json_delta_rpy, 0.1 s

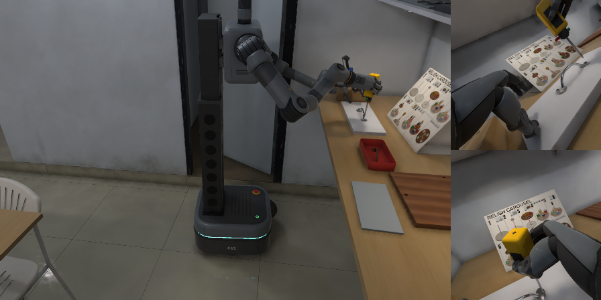R 668 -53 198, 58 60 -54, 75 -65 8, 36, tips 23 18 124, 26 71 125, 6 69 123, -14 67 121. L 689 179 58, 52 -37 -77, -63 43 -64, 69, tips 17 -3 121, 27 -89 125, 6 -89 125, -13 -40 66. Base. Camera 48 -1632 702, -5 88 -48, 100 5 -1

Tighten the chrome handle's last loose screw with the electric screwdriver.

{"right": {"position": {"x": 0.4, "y": -0.6, "z": 8.8}, "rotation": {"roll": 0.0, "pitch": -0.1, "yaw": -2.6}, "grip": 0.21}, "left": {"grip": 0.80}}
